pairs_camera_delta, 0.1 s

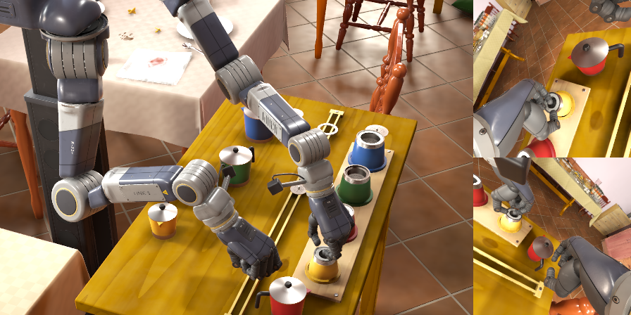R 35 230 1469, 0 81 58, 94 21 -29, 5, tips 18 32 106, 18 62 108, 7 43 74, -10 40 66, -21 39 60. L 184 200 1598, -7 70 71, -54 -63 56, 6, tips 17 -32 107, 18 -61 108, 6 -43 72, -10 -41 62, -22 -40 56. Base. Camera 1159, 0 -81 -59

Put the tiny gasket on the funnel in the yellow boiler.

R: position x=+0 y=+0 z=+0 grip=+1 thumb thumb_x=+0 thumb_y=+0 thumb_z=+0 index index_x=+0 index_y=+0 index_z=+0 middle middle_x=+0 middle_y=+0 middle_z=-1 ring ring_x=+0 ring_y=+0 ring_z=+0 little little_x=+0 little_y=+0 little_z=-1 | L: position x=+0 y=-5 z=-4 rotation rx=-3.9 ry=+0.7 rz=-1.0 grip=+1 thumb thumb_x=+0 thumb_y=+0 thumb_z=+0 index index_x=-1 index_y=-1 index_z=+1 middle middle_x=-1 middle_y=+0 middle_z=+2 ring ring_x=+0 ring_y=+0 ring_z=+3 little little_x=+1 little_y=+0 little_z=+2 | base forward=+0 left=+0 turn_left=+0.0
